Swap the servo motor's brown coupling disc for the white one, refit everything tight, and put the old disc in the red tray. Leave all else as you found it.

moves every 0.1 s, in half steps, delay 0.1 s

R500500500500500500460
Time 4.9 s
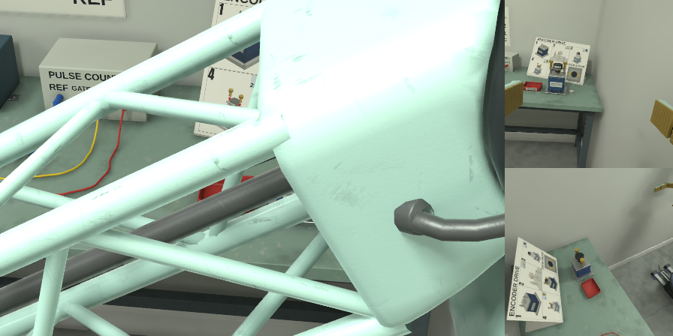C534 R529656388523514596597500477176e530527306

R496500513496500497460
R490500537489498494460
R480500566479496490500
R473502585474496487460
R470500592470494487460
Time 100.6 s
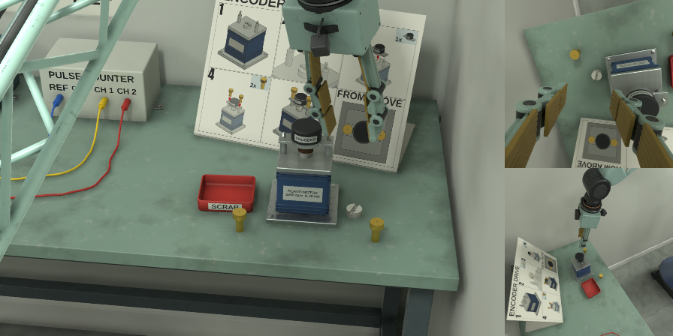C534 R538676542522597514414513549067e482532438

R441504547519548497500
R446508541518546499500
R455514535518540499500
R474522522514526498500
R488528510508514499500
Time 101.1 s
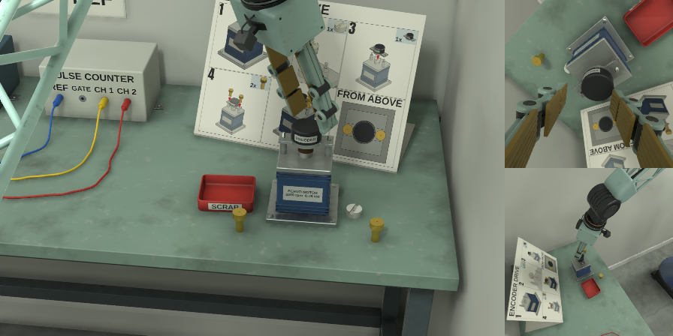C534 R523678554531594518443503582067e470534443

R500532502
R502530500
R500518498
hold
hold
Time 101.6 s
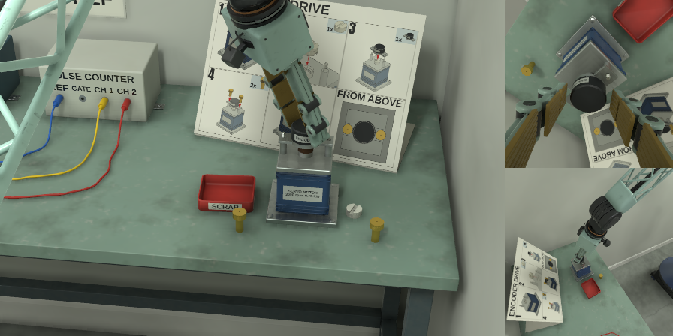C534 R522685555532593519449500586067e469538446

hold
R500500500500500500460
R500500500500500500460
R500500500500500500460
R502500500500500500460
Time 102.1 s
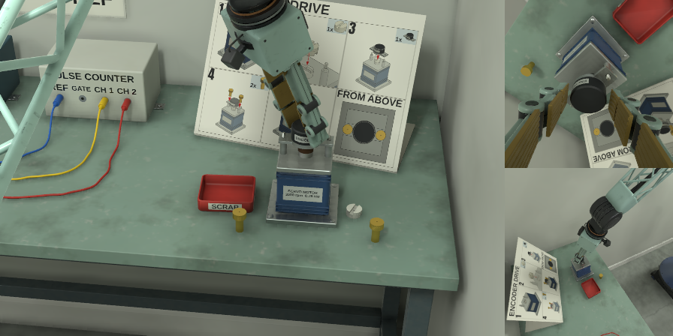C534 R522685555532593519449500586057e469538446

R500500500500500500460
R500500500500500500490
R500500500500500500490
R500500500500500500490
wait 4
R500482500
R500464502
R490454512500496502500
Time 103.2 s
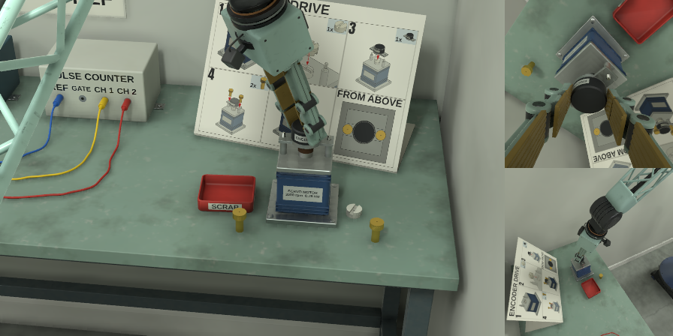C534 R522684555532593519449500586051e469538445

R477462528500490502500
R458476554498484502500
R440486575500478500500
R430498587500476500500
R428508589502474500500
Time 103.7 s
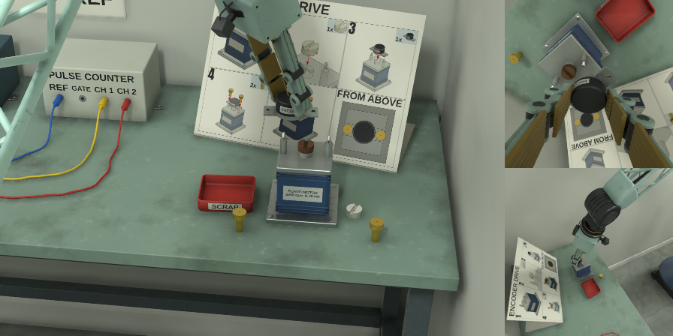C534 R514675565528594521439501579051e465539447

R435528584504472499500
R440552575506470499500
R453578561506468501500
R466594545506468501500
R479606529508470501500
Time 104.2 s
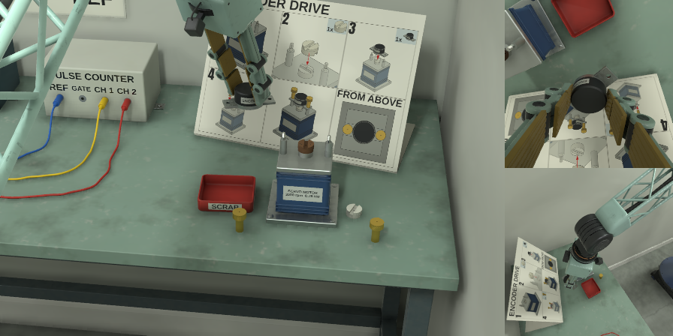C534 R496685585522594526421502561051e458559457

R487606518508472501500
R495592507506478501500
R500572502504484501500
R500538498
hold
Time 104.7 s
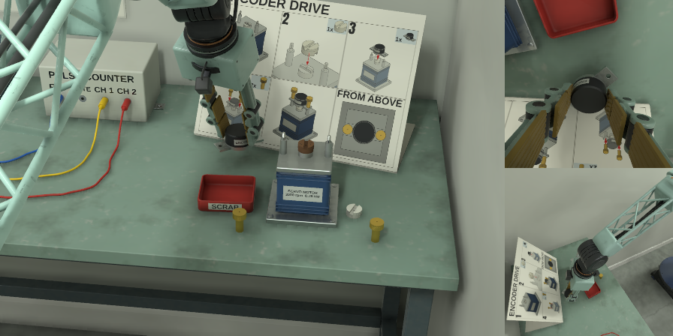C534 R493711590516593533409500542051e460575461

hold
hold
R502514500
R500528500
R500528500
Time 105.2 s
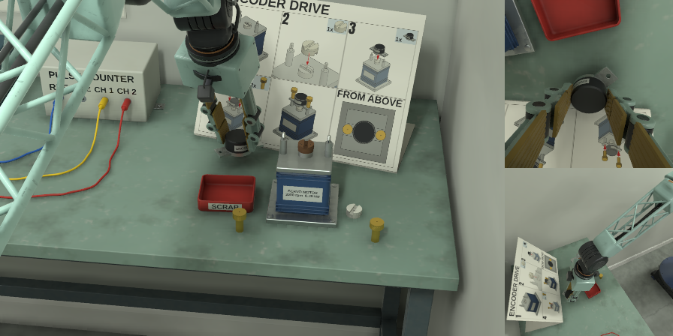C534 R493713590515593534409500542051e460576461

R500518500
hold
R500502500
hold
hold
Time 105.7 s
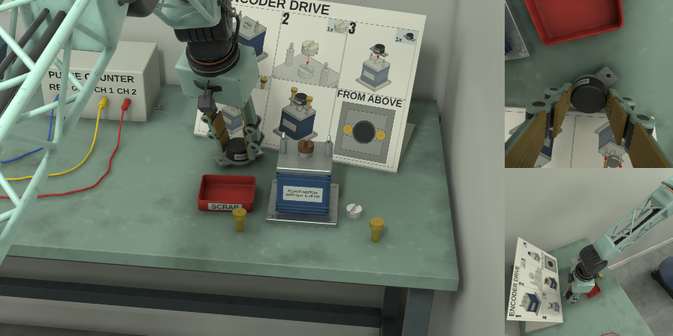C534 R493717590515593534409500542051e460579462

R500502500500500500515
hold
hold
R500500500
R500494500
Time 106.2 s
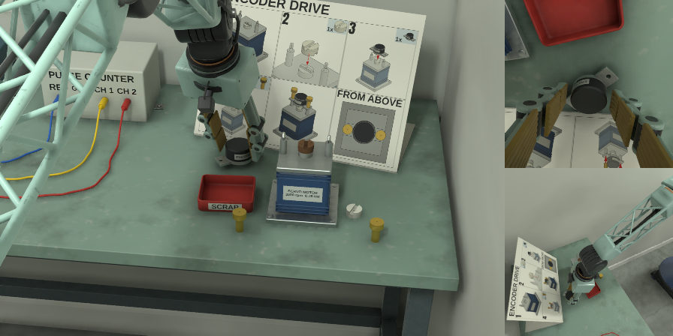C534 R493718590515593534409500542067e460579462

R500474500
R500450500500502500500
R503422496498510500500
R505406493498520502500
R514396480496528501500
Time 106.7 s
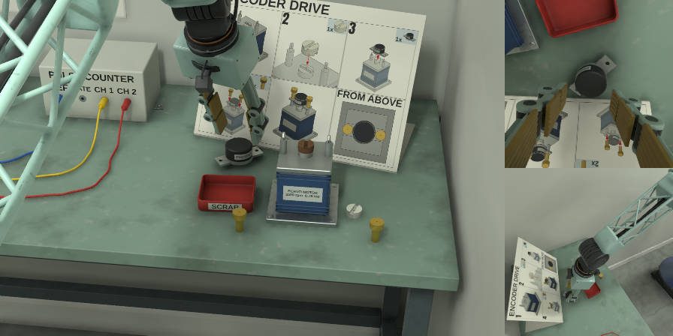C534 R493705590517593533411499546066e460572460

R526396468496532501500
R541412452496532499500
R554430436496534499500
R564458422496532499500
R572482413498530500500
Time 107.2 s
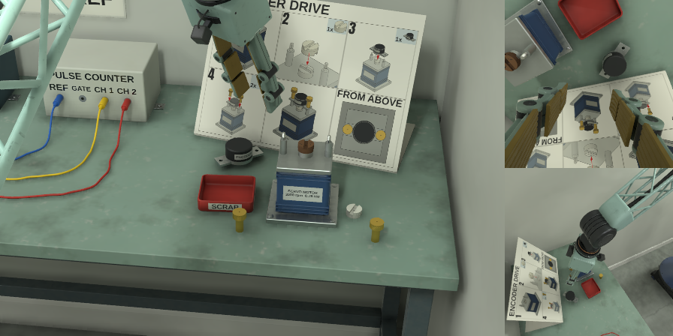C534 R503682578525593527428499570067e460551454

R572498413498528500500
R567504418496526497500
R557512431496522497500
R544522447496520497500
R526530470
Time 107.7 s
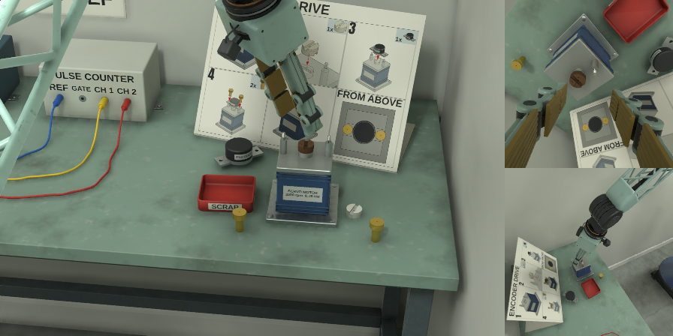C534 R520683557531593522445498584067e468537446

R510534492
R502536500498502500500
R500534500
R500522500
hold
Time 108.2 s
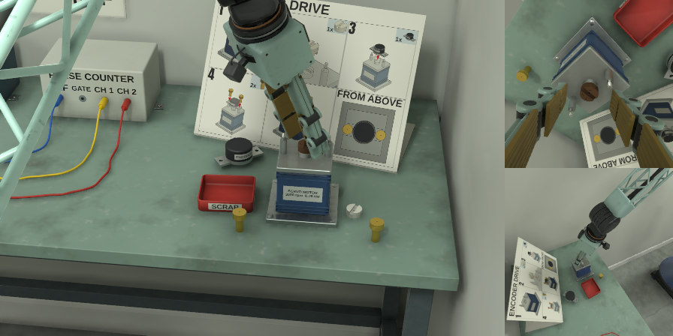C534 R522691555532593519449500586067e470542447

hold
hold
R500500500500500500460
R500500500500500500460
R500500500500500500460
R500500500500500500460
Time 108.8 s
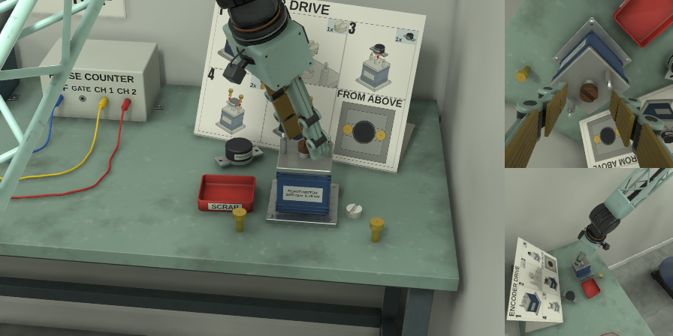C534 R522691555532593519449500586061e470542448

R500500500500500500460
R500500500500500500466
hold
hold
hold
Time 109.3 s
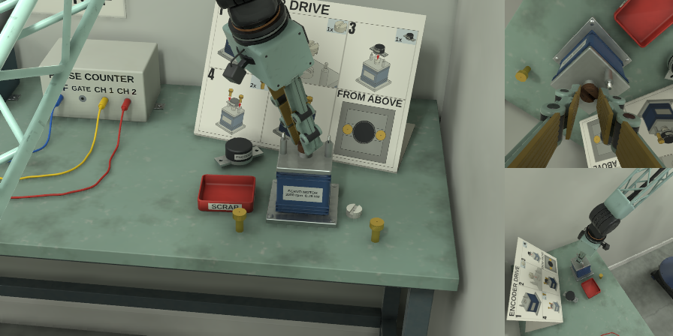C534 R522691555532593519449500586026e470542448

hold
R498482500500496500500
R494462501498490502500
R471444503497476504500
R446448507495462505500
R417466510495454503500
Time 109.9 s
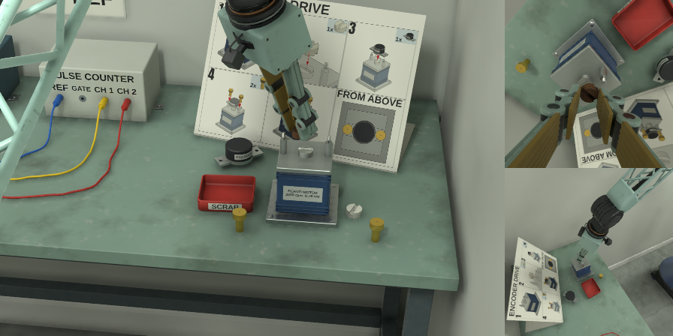C534 R518683556528593522438500578026e469537445

R398486513495450503500
R398518513497446504500
R409544511499446506500
R436568507501448506500
R456578507503452505500
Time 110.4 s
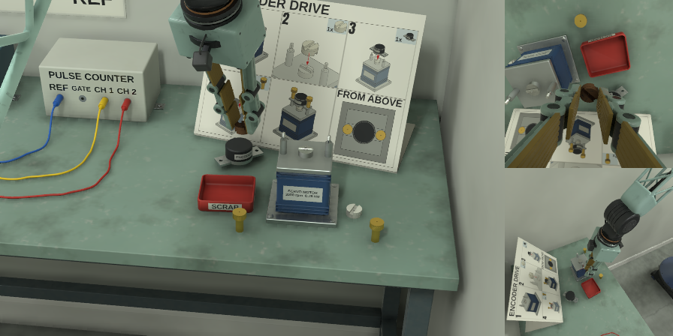C534 R494686558515594530409502541026e461531444

R475582504506456503500
R486582502506462503500
R492574501506468501500
R498562500506474501500
R500538498504484501500
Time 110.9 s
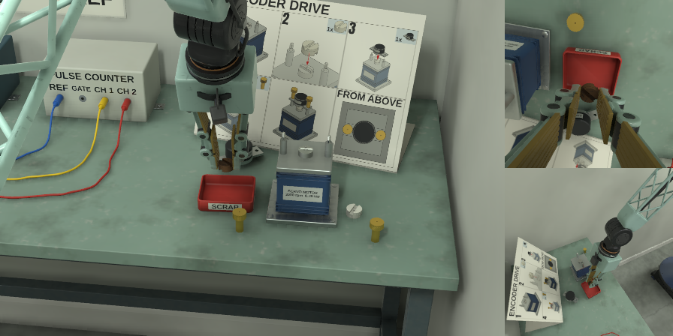C534 R488706559503593536400501507026e465542448

hold
hold
R500500500
hold
hold
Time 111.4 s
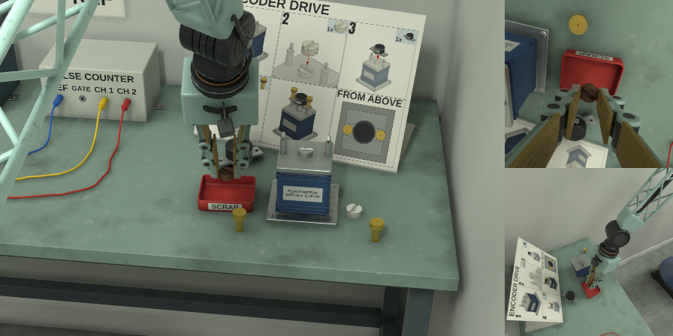C534 R488709559501593537400500502026e467544449

hold
R498502500
hold
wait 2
R502518500
R506538501
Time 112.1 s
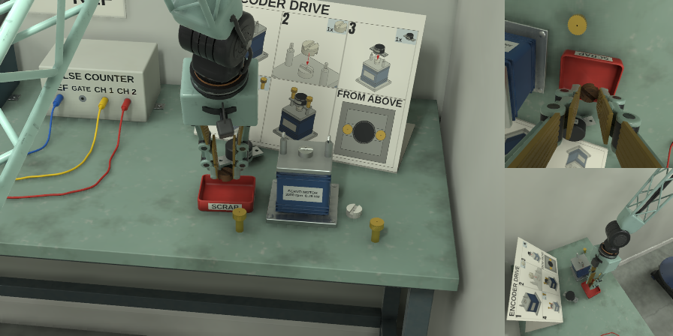C534 R488709559501593537400500502026e467545449

R504550501
R502542500
R500530500
R500520500
hold
